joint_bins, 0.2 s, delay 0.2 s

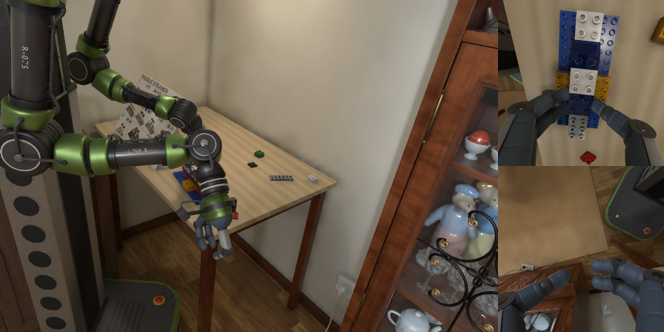R joints -7 -19 116 -43 -81 -114, 369 -278 148, -1 -12 -99, -51 86 -10, 25, tips 0 -22 130, 12 20 130, -12 20 130. L joints -17 -33 113 -33 -58 -120, 286 210 71, -3 -1 -100, 85 52 -3, 25, tips 0 21 144, 12 -22 146, -12 -22 146. Torso joints 764. Base. Camera 384 -860 698, 7 87 -48, 99 -2 11

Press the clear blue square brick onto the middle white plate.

128 128 128 128 128 128 51 128 128 128 128 128 128 128 128 128 128 128 127 128 129 128 21 128 127 127 128 127 129 128 127 129 128 128 128 128
